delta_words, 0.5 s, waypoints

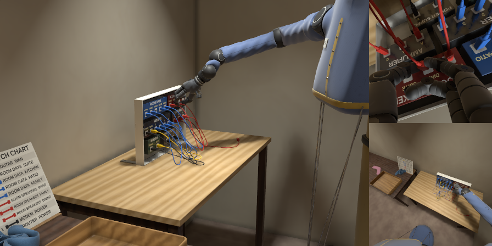R -47 484 2509, -67 68 28, -65 -36 -67, 0, tips 0 -31 173, 15 -5 166, -15 -25 119. Base. Camera 1573, 0 23 97, 100 0 0

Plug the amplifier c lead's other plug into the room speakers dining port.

R left 8 up 1 away 5 tipleft 1t500494499i500483490m500500500 B500500501
